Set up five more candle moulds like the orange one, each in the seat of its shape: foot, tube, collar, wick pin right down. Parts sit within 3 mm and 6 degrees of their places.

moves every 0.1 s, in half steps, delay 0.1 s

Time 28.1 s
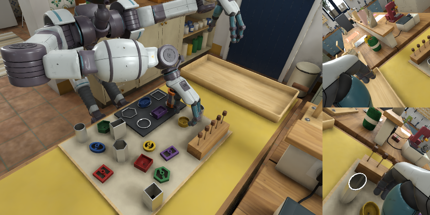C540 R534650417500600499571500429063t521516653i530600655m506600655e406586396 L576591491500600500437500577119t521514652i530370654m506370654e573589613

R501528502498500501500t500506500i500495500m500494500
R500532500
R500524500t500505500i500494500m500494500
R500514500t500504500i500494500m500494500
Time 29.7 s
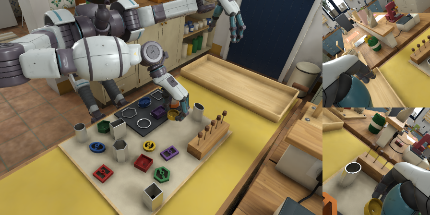C540 R517645415500600498583499444040t522526653i530586655m505586654e381586393 L576592491500600500437500577119t521514652i530370654m506370654e573589613

R396502487501470502500
R406510490501474502500
R425514491503478501500
R455520494503486501500
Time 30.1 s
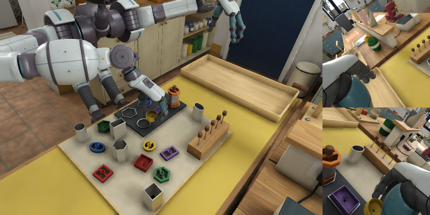C540 R495646412500600498593499463040t522526653i530586655m505586654e358592394 L576591491500600500437500577119t521514652i530370654m506370654e573589613

R481520497501492502500
R497514499501496502500
hold
hold
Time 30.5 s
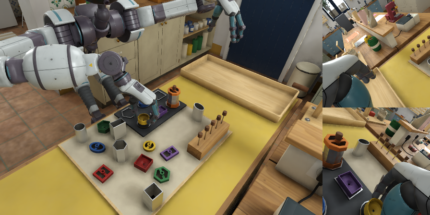C540 R493649412499600499594500467040t522526653i530586655m505586654e355594394 L576592491500600500437500577119t521514652i530370654m506370654e573589613

hold
R500506500502500499500
R502514499
R501518497
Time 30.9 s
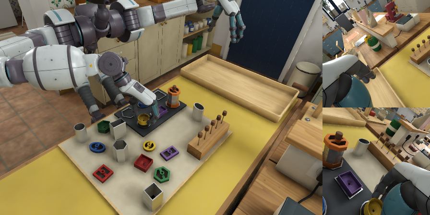C540 R493651412500600500594500467040t522526653i530586655m505586654e355594394 L576591491500600500437500577119t521514652i530370654m506370654e573589613

R502514499e500498500
R500512500
R501508502499500498500
R498508501
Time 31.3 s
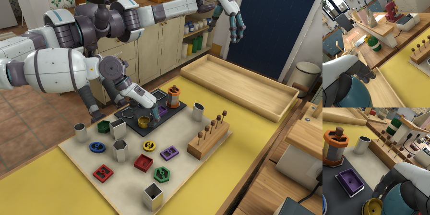C540 R493653411500600500594500467039t522526653i530586655m505586654e355595394 L576591491500600500437500577119t521514652i530370654m506370654e573589613

hold
hold
hold
Rt501508499i499495499m500498500
R502500499t500501500i500499500m500499500
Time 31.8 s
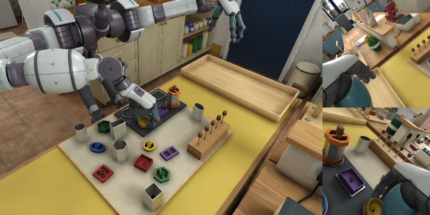C540 R493653412501600500594499467040t522526653i530586655m505586654e354595394 L576592491500600500437500577119t521514652i530370654m506370654e573589613

Rt500499500i500501500m500501500
R500498500
Rt500499500i500501500m500501500
R500494500i500501500m500502500
R500484500t500495500i500505500m500505500
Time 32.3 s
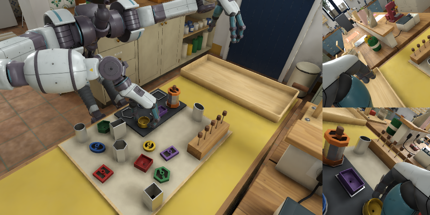C540 R493653412500600500594499467044t521523653i530588655m505587655e355595394 L576592491500600500437500577119t521514652i530370654m506370654e573589613

R500468500500498500500t500493500i500510500m500510500
R496442500500492500500t500491500i500512500m500512500
R487422499500484500500t500492500i500510500m500510500e482472509
R462428496500474500500t500496500
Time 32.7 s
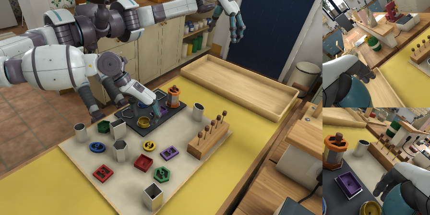C540 R492644411501600499595499470063t521516653i530599655m505599655e353591395 L576592491500600500437500577119t521514652i530370654m506370654e573589613

R436450491500468500500t500499500
R418478487502464499500
R411494486502462499500
R411500486501462502500
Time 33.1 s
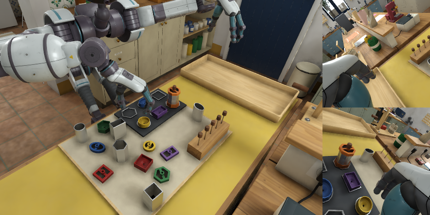C540 R476635409501600499600499497069t521513653i530602655m505602655e337595400 L576592491500600500437500577119t521514652i530370654m506370654e573589613

R411502488501462502500
R414502489501462502500e433522531
R416510488501464502500e437518531
R434536490501468502500
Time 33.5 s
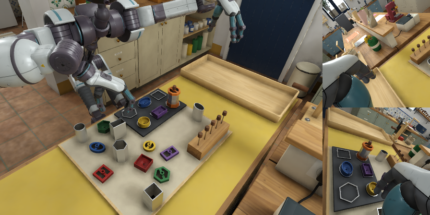C540 R461635407501600499598499521069t521513653i530602655m505602655e322600406 L576592491500600500437500577119t521514652i530370654m506370654e573589613

R454564492501474504500
R479574495501486504500
R495564498
R501538502
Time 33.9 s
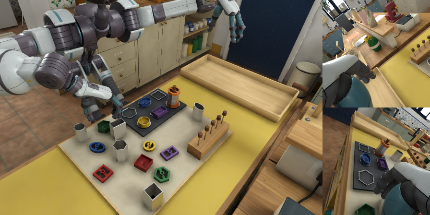C540 R453647406500600499594500535069t521513653i530602655m505602655e318605408 L576592491500600500437500577119t521514652i530370654m506370654e573589613

R499512503500500500500
hold
hold
R500514500t500502500i499499500m500498500
